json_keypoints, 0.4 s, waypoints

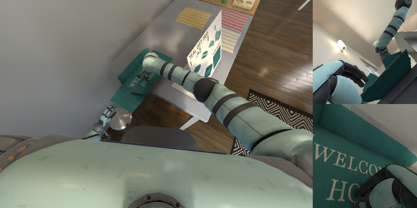R 507 114 818, -19 -11 -98, 84 50 -22, 4, tips 13 30 105, 18 46 106, 3 47 106. L 278 296 781, 84 -44 -31, -28 14 -95, 47, tips 12 -10 105, 18 -69 105, 3 -69 105. Base. Head 6 63. Camera 91 9 1399, 38 4 -92, 10 -100 -1
{"right": {"points": [530.4, 127.1, 934.8, 497.3, 108.2, 820.4, 517.2, 120.1, 815.2], "thumb": [13.2, 29.9, 104.8], "index": [17.7, 45.7, 106.0], "middle": [3.3, 46.7, 105.5]}, "left": {"points": [177.3, 348.7, 818.4, 269.2, 301.1, 749.2, 287.7, 291.5, 812.4], "thumb": [12.3, -9.5, 104.6], "index": [18.1, -68.6, 105.1], "middle": [3.3, -68.7, 105.2]}, "base": [0.0, 0.0, 0.000], "head": [0.099, 1.100]}

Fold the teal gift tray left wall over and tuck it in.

{"right": {"points": [531.4, 127.6, 929.5, 498.7, 107.8, 815.3, 515.6, 118.1, 810.5], "thumb": [14.0, 45.3, 101.0], "index": [16.7, 34.1, 102.5], "middle": [3.3, 39.2, 103.6]}, "left": {"points": [179.4, 348.6, 795.5, 271.5, 301.0, 726.5, 289.9, 291.5, 789.7], "thumb": [12.4, -9.5, 104.6], "index": [18.2, -68.5, 105.4]}}
